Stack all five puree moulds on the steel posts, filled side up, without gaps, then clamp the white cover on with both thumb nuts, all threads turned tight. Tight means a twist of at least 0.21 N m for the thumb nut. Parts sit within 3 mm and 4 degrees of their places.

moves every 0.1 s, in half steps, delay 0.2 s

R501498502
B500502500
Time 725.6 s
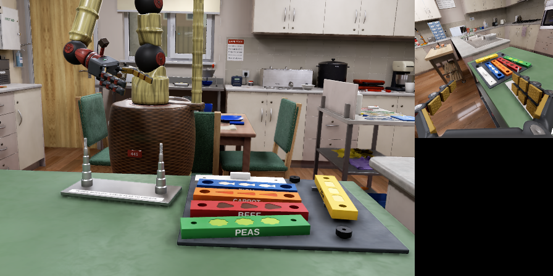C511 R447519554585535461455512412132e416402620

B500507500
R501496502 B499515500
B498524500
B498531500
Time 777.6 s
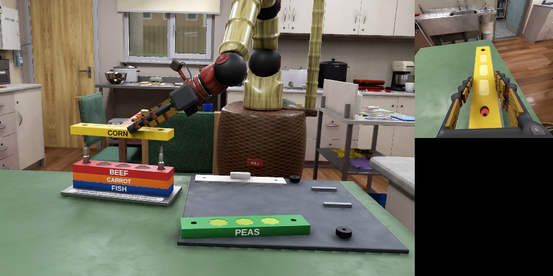C511 R457541492417554516519500598055e537436559

R501548502
R501552502
R501552502
R501546504
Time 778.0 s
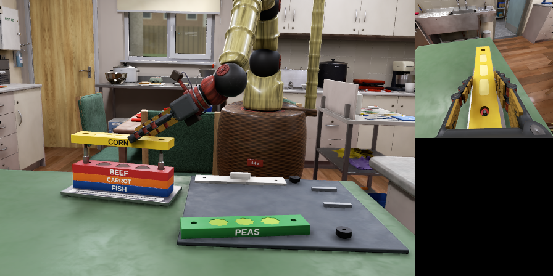C511 R457549492417554516519500598055e537441556

R501536502
R501528502
R501522502
R501516502
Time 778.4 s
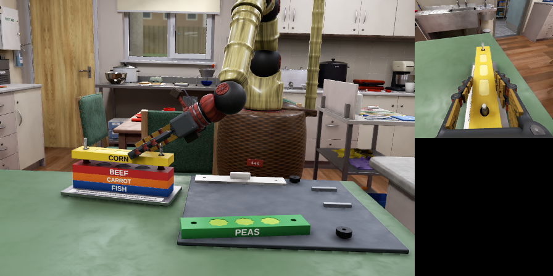C511 R457560492417554516519500598055e536448553

hold
R501504502
hold
hold
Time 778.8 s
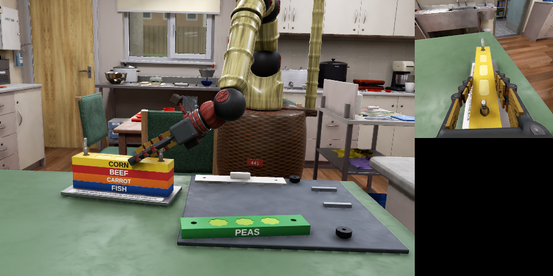C511 R457562492417553516519500598055e535450552

R501498502
hold
hold
hold
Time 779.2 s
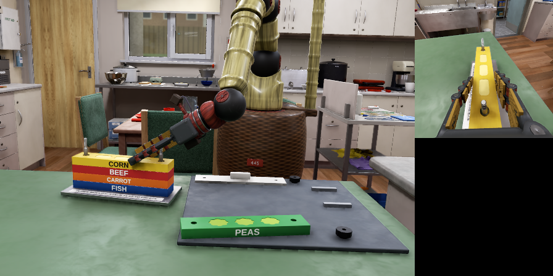C511 R457562492417553516519500598055e535450552

R501496502
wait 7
R501496502500500500511
hold
hold
hold
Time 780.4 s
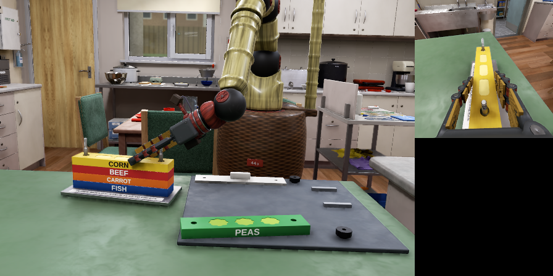C511 R457562492417553516519500598055e536450552

hold
hold
hold
hold
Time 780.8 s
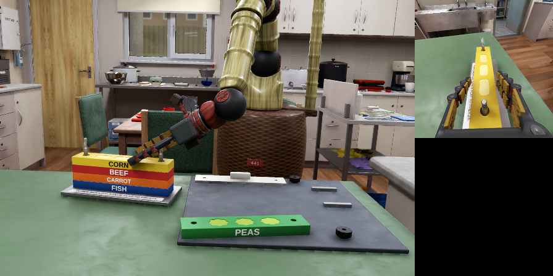C511 R457562492417553516519500598066e536450552

R499478504
R501454502
R506420498
R520406490499498498504
R548416465499494498500
R577444444500492500500
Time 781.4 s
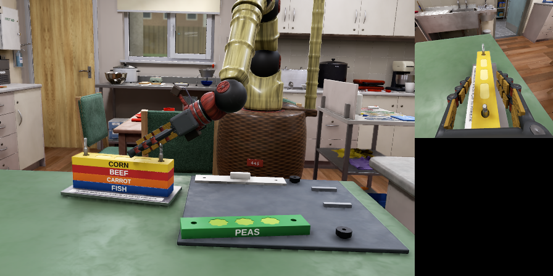C511 R458552492417553516519500598066e538441556

R598474428501490502500
R602494422500488500500
R602502422500488500500
R602508427500486500500
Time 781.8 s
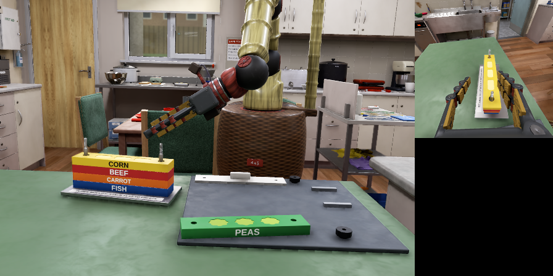C511 R472542482416554512514500599070e545439555

R602512427500486500500
R601516425498486499500
R601522425498488499500
R599524425499486498500
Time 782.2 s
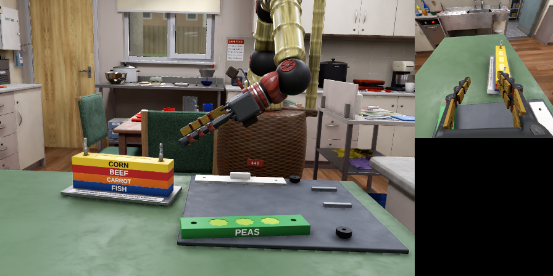C511 R493544467415553504505500600070e555444548

R598528428500486500500
R598528428498486501500
R594536431498488499500
R587540435499488498500
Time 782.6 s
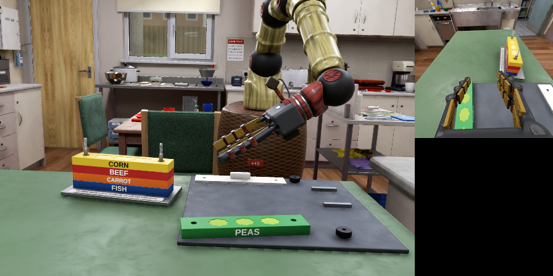C511 R514549451416554497496500600070e566453541

R565546452499490498500
R541548469
R517534487498496499500
R501520498
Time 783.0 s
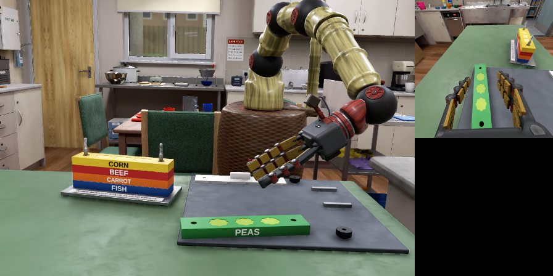C511 R532558438416554491489499599070e575466535

hold
hold
hold
hold
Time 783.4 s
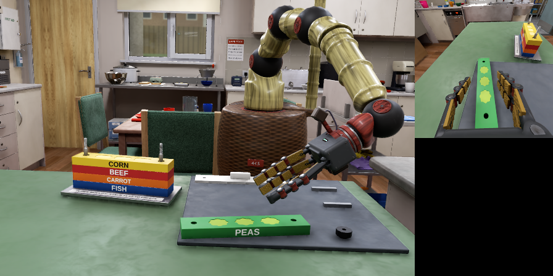C511 R535564436417554489488500599070e577470533

hold
R499516502501498502500
R497536503
R497558505
R499560502
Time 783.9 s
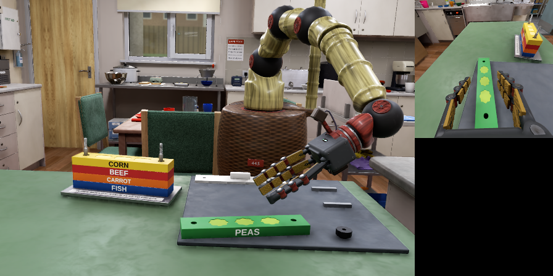C511 R535564436416554489487500599070e577471533

R499552502
R499536502
R499514502
hold
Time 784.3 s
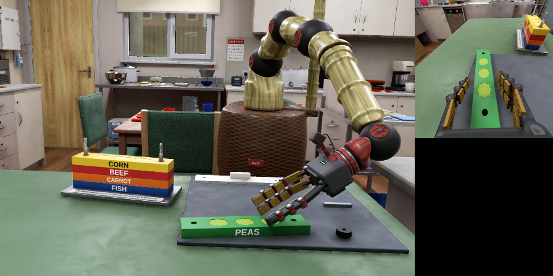C511 R534577436416553489487500599070e577480531

hold
R499496502500500500474
hold
hold
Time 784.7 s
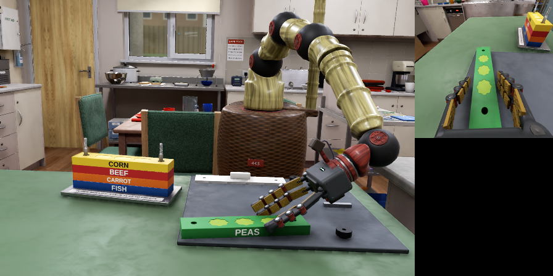C511 R534579436416553489487500599070e577482530

hold
hold
hold
hold
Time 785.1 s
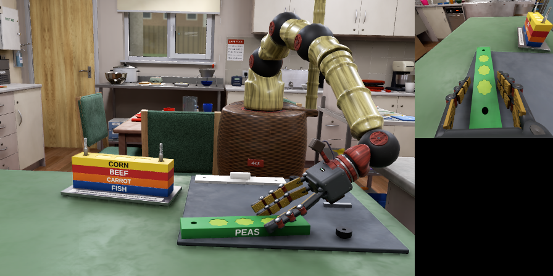C511 R534579436416553489487500599069e577482530

hold
hold
hold
hold
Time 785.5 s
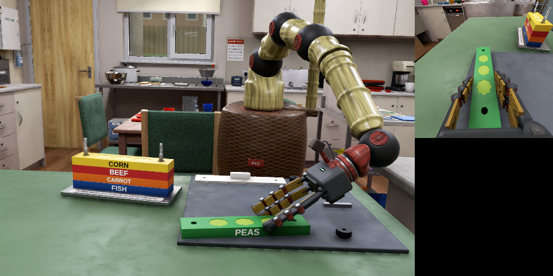C511 R534579436416553489487500599055e577482530

hold
R497470505
R494442508
R478406517498502501500
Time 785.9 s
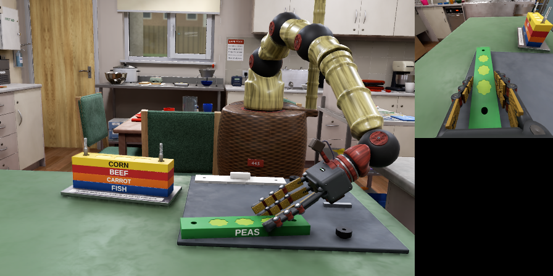C511 R534579436416553489487500599055e577482530

R460392535500506500500
R436396552500508500500
R417410564500512500500
R403428574501514502500
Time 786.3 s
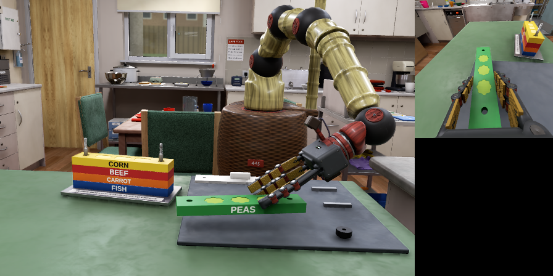C511 R531565439416554489488500599055e575468534

R400434577501514502500
R398444580501514502500
R395450583501514502500
R391460584501514502500
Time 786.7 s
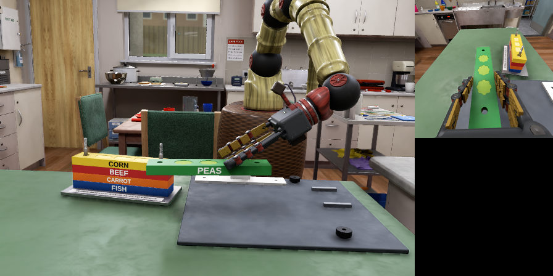C511 R512550452416554495495501600055e565451542

R389468584501514502500
R390478586501516502500
R390484586501516502500
R389488584501514502500
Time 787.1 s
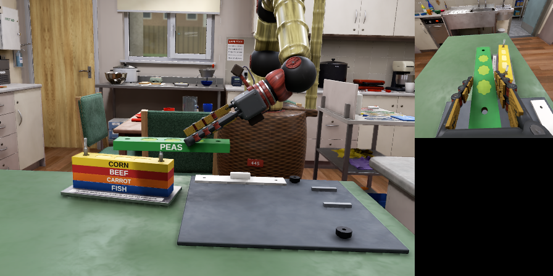C511 R488542470416554504505500600055e551439552

R393490583501514502500
R409492572501512502500
R429494556501510502500
R458500535
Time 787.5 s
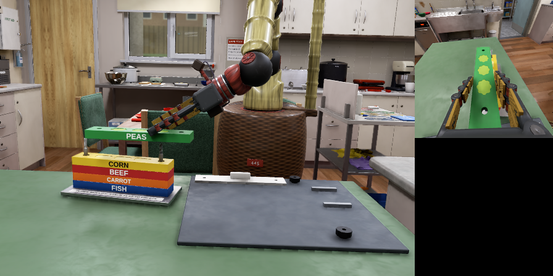C511 R468540484417554511514500599055e543436557

R480502518
R495500506
hold
hold
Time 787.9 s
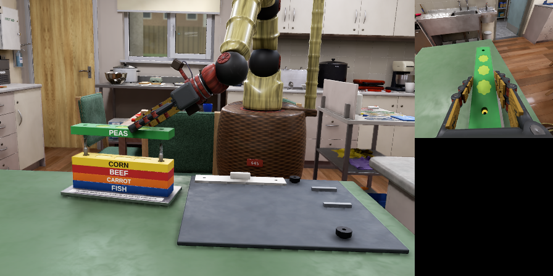C511 R457541492417554515518500598055e538435559

hold
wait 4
R503496503
hold
hold
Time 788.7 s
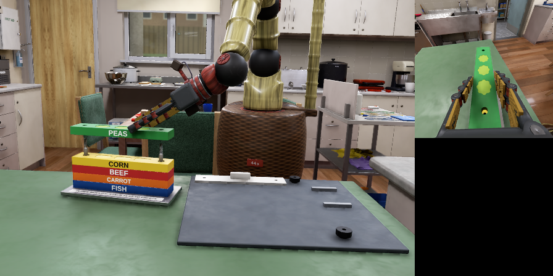C511 R457541492417554515518500598055e538435559

Re500518494
hold
R499500502501502502500
R498512501
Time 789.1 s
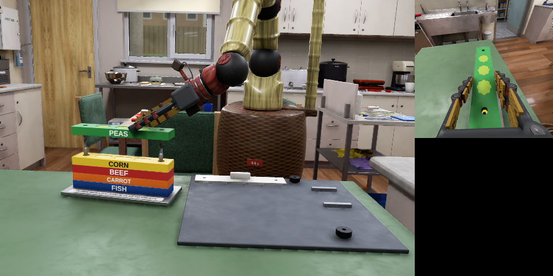C511 R458541492417554515518500598055e538435559

R498524501
R498530501
R499532502
R501532504
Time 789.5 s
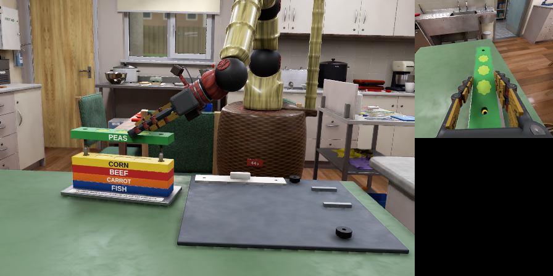C511 R457545492417553516519500598055e537438558

R501530504
R501528504
R501526502
R501524502
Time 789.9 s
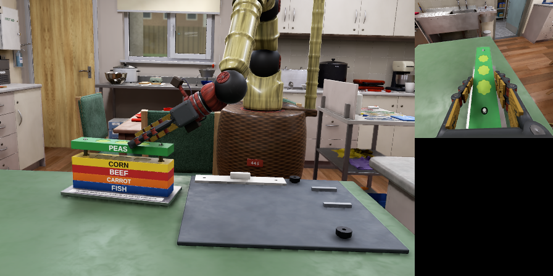C511 R457552492417553516519500598055e537442555

R501516502
R501506502
hold
hold
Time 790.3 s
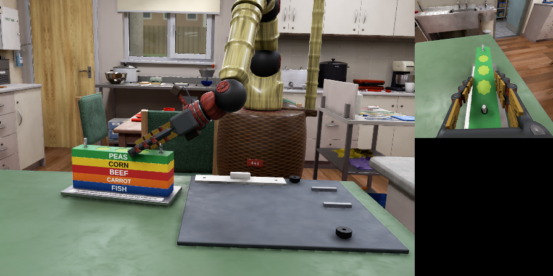C511 R457557492417553516519500598055e536445553

R501496502
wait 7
R501496502500500500511
hold
hold
hold
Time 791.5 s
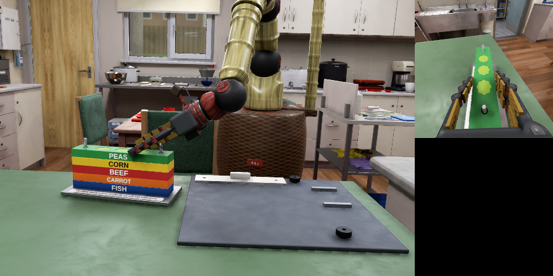C511 R457556492417553516519499598055e536446553

hold
hold
hold
hold
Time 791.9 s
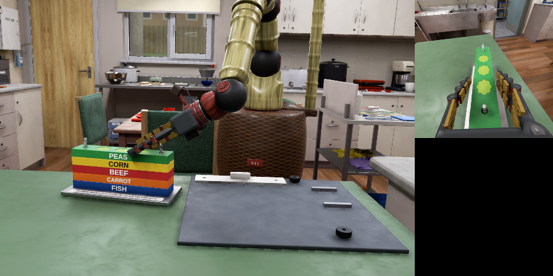C511 R457556492417553516519500598066e536445553

R501476504
R506452505500500500466
R529426512499498498500
R557424525499496498500
R591442534499494496500
R615474544499494496500
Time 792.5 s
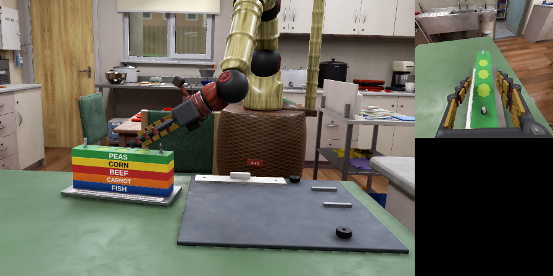C511 R459549493417553516518499598066e538440557

R626500545501494496500
R628510546501494496500
R626516547501494496500
R624518547501494496500
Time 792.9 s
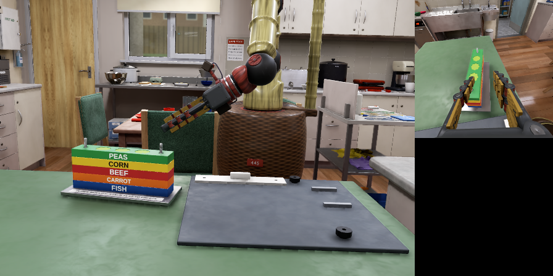C511 R480542501417555510513501599045e549428567

R623524550501494496500
R622528548501492496500
R620536546500492494500
R612540542500494494500
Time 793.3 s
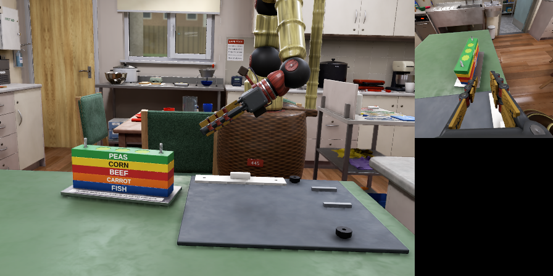C511 R505545510418557506508500600032e560425573

R587546533501496496500
R557550523
R527540513
R509526508
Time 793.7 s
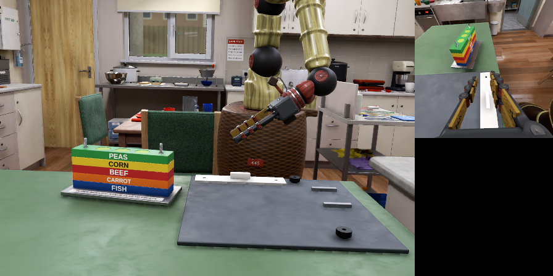C511 R527553518419559502502501600032e571426576

R499508504499500498500
hold
hold
hold
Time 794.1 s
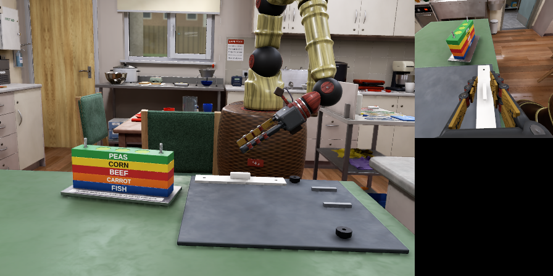C511 R531559520420559502502500600032e573429573

hold
hold
R499498502
hold
R497498503
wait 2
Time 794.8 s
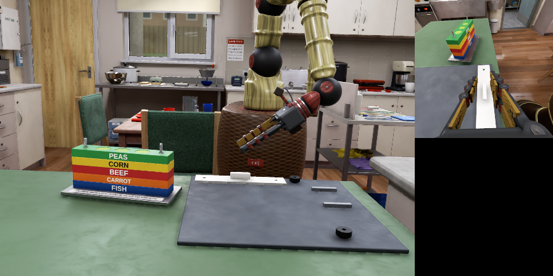C511 R531559520420560502502500600032e573429573

hold
R501518502
R502542501
R502564501500498500500
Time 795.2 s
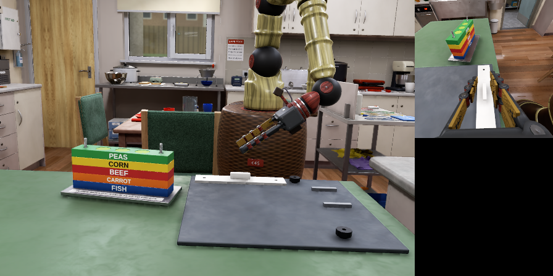C511 R531560520420560502502500600032e573430573

R502570499
R501560502
R499540502
R499518504
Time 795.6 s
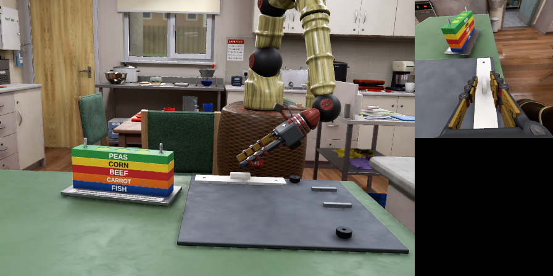C511 R531574519420559502502500600032e576440566

R499504504
hold
R499496502499500498468
hold
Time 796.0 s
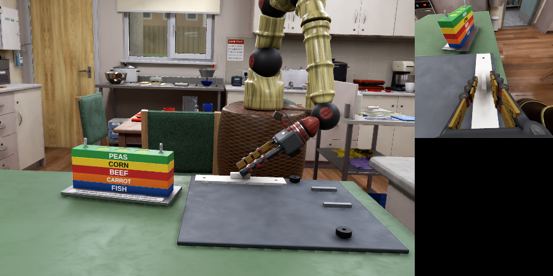C511 R532577520420560501501500600032e576441565

hold
hold
hold
hold
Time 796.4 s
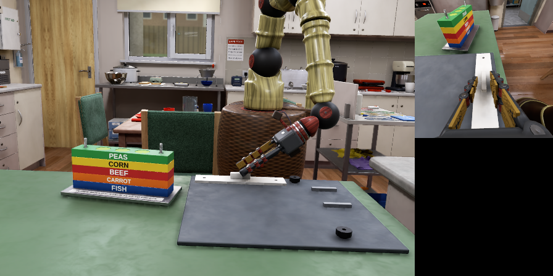C511 R531577520420560501501500600032e576441565

hold
hold
R499498502
hold
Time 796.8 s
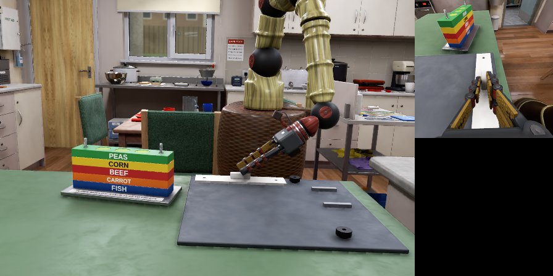C511 R532577519420560501501500600014e576441565

hold
hold
R498474501
R494446500
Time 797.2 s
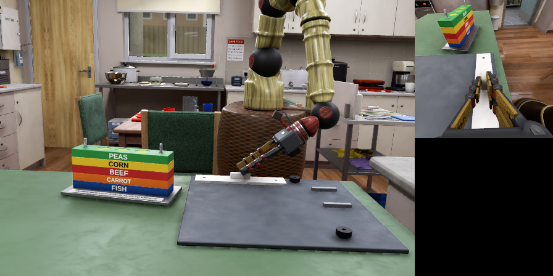C511 R531577519420560501501500600013e576441565

R480412495
R459396495500504500500
R433396484
R412406476501506502500
